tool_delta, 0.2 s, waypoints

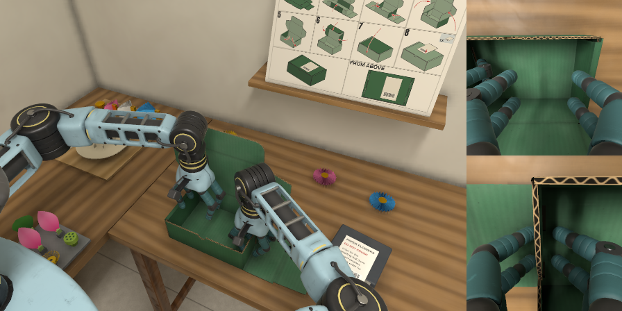R 28 732 498, -1 100 -1, -89 0 45, 16, tips 18 -16 130, 19 17 128, -19 16 127, -19 -17 127. L -100 637 550, 0 100 0, -88 0 47, 60, tips 18 38 132, 19 -38 131, -19 -37 131, -19 37 132. Base. Camera 1509, -2 66 75, 100 3 0

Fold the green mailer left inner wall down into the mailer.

R500500501500500500528t500481499i500508503m500509503r500491503 L500500500500500500501t500500500i500499500m500499500r500501500 B500500500
